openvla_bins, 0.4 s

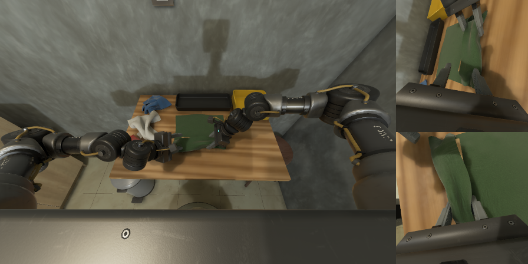R 56 53 670, -51 48 72, 3 -82 57, 40. L -83 43 597, 52 -14 85, -1 99 17, 50. Base. Head 0 55. Camera 600, 0 -57 -82

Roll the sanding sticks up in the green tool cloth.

128 128 128 128 128 128 71 128 128 128 128 128 128 116 128 128 128 128 128
